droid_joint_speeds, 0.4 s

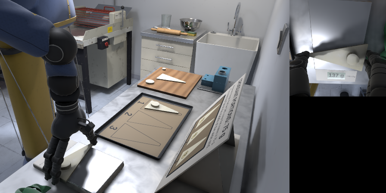R joints 95 83 -122 101 -63 -5 -145, 539 -697 37, 0 0 -100, -30 -95 0, 152, tips 0 -93 176, 15 90 178, -15 89 178. Torso joints 853. Camera 839 -1181 549, -15 87 -47, 98 19 4

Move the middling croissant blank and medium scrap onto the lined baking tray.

[0.06, 0.04, 0.07, 0.05, -0.12, 0.01, 0.06, 0.07, 0.000, 0.000, 0.000, 0.000, -0.006, 0.002, 0.000, -0.003, 0.001, 0.000]
